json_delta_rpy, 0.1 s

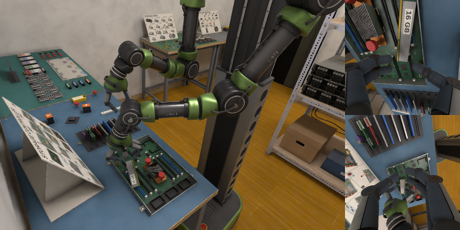R 439 -243 212, -5 2 -100, -94 34 5, 13, tips 0 -16 145, 12 15 147, -12 15 147. L 499 -110 63, -24 3 -97, 88 -42 -23, 38, tips 0 28 129, 12 -27 131, -12 -27 130. Base. Camera 829 411 702, -61 -55 -57, -71 71 7

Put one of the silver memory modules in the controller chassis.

{"left": {"position": {"x": -0.9, "y": 0.3, "z": -3.4}}}
